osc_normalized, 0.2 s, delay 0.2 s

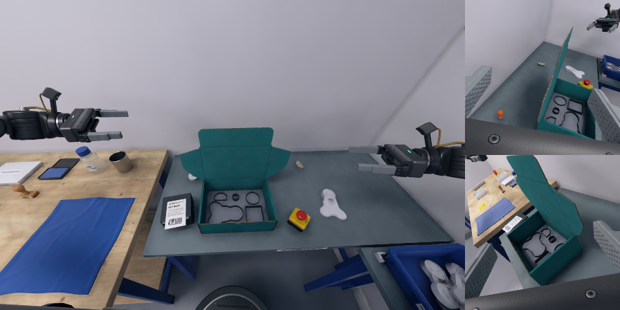R 485 -360 1195, 31 92 -26, 90 -37 -24, 110. L 542 370 1259, 34 -93 -16, -94 -34 -3, 110. Base. Camera 138 3 1524, 72 3 -69, 4 -100 0

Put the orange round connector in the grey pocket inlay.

[0.000, 0.000, 0.000, 0.000, 0.000, 0.000, -1.00, 0.119, -0.132, -0.227, 0.084, 0.052, 0.056, -0.80, 0.007, 0.000, 0.000]
